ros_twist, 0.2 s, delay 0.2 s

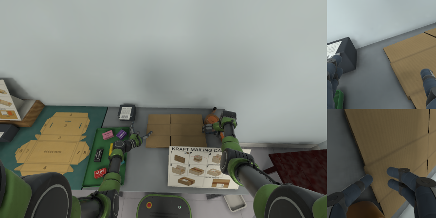R 596 -275 50, 10 60 -80, 11 79 60, 24, tips 0 -24 147, 12 17 147, -12 17 147. L 588 190 67, 94 -13 -33, -24 -92 -31, 126, tips 0 77 145, 12 -74 147, -12 -74 147. Base. Camera 106 3 977, 59 3 -81, 5 -100 0

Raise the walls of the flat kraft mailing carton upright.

right_twist: {linear: {x: 0.001, y: -0.007, z: -0.001}, angular: {x: 0.03, y: -0.01, z: -0.05}}
right_gripper: {position: 0.019}
right_thumb: {thumb_x: 0.000, thumb_y: 0.000, thumb_z: 0.000}
right_index: {index_x: 0.000, index_y: 0.000, index_z: 0.000}
right_middle: {middle_x: 0.000, middle_y: 0.000, middle_z: 0.000}
left_twist: {linear: {x: 0.004, y: 0.022, z: 0.002}, angular: {x: 0.01, y: 0.02, z: -0.03}}
left_gripper: {position: 0.126}
left_thumb: {thumb_x: 0.000, thumb_y: 0.000, thumb_z: 0.000}
left_index: {index_x: 0.000, index_y: 0.000, index_z: 0.000}
left_middle: {middle_x: 0.000, middle_y: 0.000, middle_z: 0.000}
cmd_vel: {linear: {x: 0.000, y: 0.000}, angular: {z: 0.00}}
